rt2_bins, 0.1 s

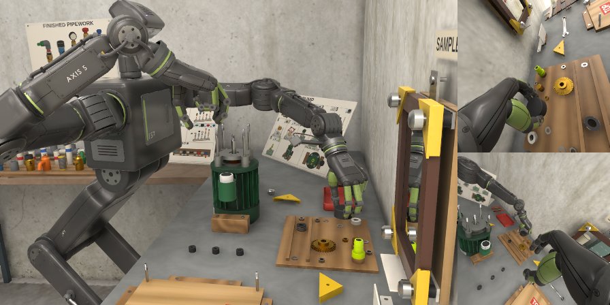R 374 -283 345, 1 25 -97, 81 56 15, 43, tips 15 18 124, 24 75 125, 6 76 126, -10 40 66, -22 40 60. L 631 -39 77, 1 0 -100, -64 77 -1, 37, tips 15 -21 124, 25 -72 125, 5 -73 125, -10 -41 57, -22 -41 52. Base. Camera 723 -1034 487, -36 90 -25, 93 36 -5

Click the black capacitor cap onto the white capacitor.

0 128 128 128 128 128 128 142 128 128 128 128 128 128 128 128 128 128 128 128 128 128 128 113 125 142 128 129 106 195 128 126 126 128 130 127 128 129 127 127 128 128 128 127 127 128 128 128
